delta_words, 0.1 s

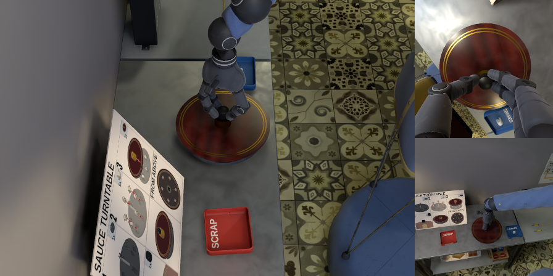R 30 1322 1195, 0 100 0, -85 0 53, 18, tips 0 -20 175, 15 17 177, -15 24 178. Base. Camera 1422, -1 77 64, 100 1 0

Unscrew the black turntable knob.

R up 3 away 1 ccw 4 close 3t500499500i500500500 B500500500
